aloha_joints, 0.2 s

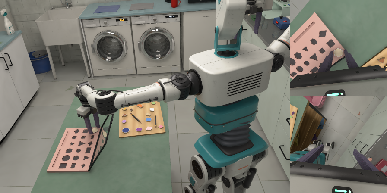R joints -2 131 36 106 -41 102 -144, 315 -307 392, 0 0 -100, 0 -100 0, 128. L joints 107 87 -121 82 93 -76 29, 371 600 28, 0 0 -100, 57 -82 0, 47. Torso joints 397. Base. Camera -816 691 963, 79 -27 -55, -37 -92 -8
[1.863, 1.525, -2.116, 1.432, 1.619, -1.319, 0.504, 0.37, -0.035, 2.280, 0.623, 1.857, -0.709, 1.786, -2.507, 1.00, 0.397, 0.000, 0.000, 0.000]

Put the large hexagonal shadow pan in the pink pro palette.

[1.879, 1.489, -2.090, 1.459, 1.594, -1.368, 0.584, 0.37, -0.036, 2.280, 0.623, 1.856, -0.709, 1.786, -2.508, 1.00, 0.397, 0.000, 0.000, 0.000]
